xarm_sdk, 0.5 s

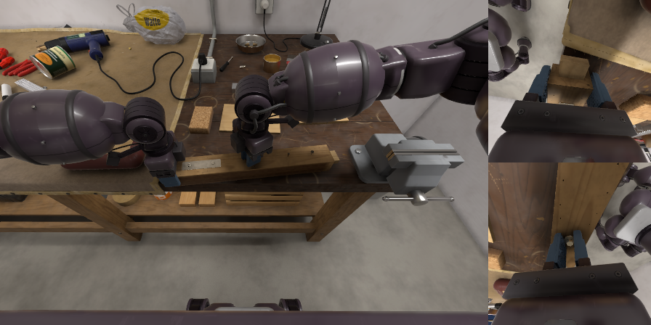R 545 -17 59, 0 0 -100, -86 -51 0, 17. L 520 189 30, 0 -1 -100, 99 12 0, 60. Camera 232 0 455, 60 0 -80, 0 -100 0
right.set_servo_cartesian([545.2, -16.6, 59.0, 180.0, 0.1, -59.1])
right.set_gripper_position(150)
left.set_servo_cartesian([519.8, 189.0, 29.6, 180.0, 0.6, 97.0])
left.set_gripper_position(542)

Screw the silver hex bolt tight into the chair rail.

right.set_servo_cartesian([544.6, -16.7, 59.1, 179.9, 0.1, -18.1])
left.set_servo_cartesian([519.8, 188.7, 31.3, 179.7, 0.6, 97.3])
left.set_gripper_position(451)
